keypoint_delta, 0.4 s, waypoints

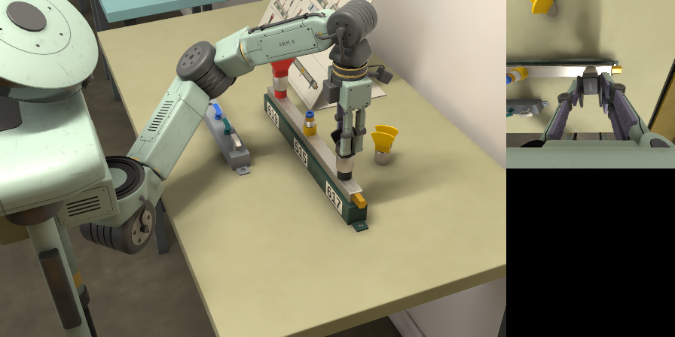R 148 752 1071, 0 100 0, 32 0 -95, 33. Base. Camera 921, -3 61 79, 100 5 0

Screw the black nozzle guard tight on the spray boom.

R499500500499500514501500487 B500500500
